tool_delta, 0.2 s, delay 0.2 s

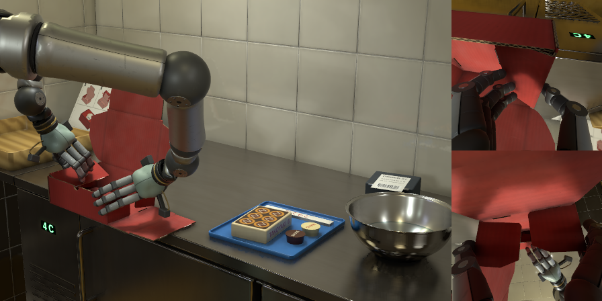R -240 585 1601, -61 58 54, -69 -7 -72, 126, tips 0 -94 133, 23 92 134, 0 99 131, -23 92 135. L -393 557 1727, 40 88 28, -73 12 67, 41, tips 0 32 145, 23 -42 143, 0 -27 145, -23 -24 147. Base. Camera 632, 0 28 96, 100 0 0

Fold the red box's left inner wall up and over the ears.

R500498500500500500499t500503502i500499501m500500500r500499501 L517511523492502504486t500490498i500507503m500502502r500502500 B500500500
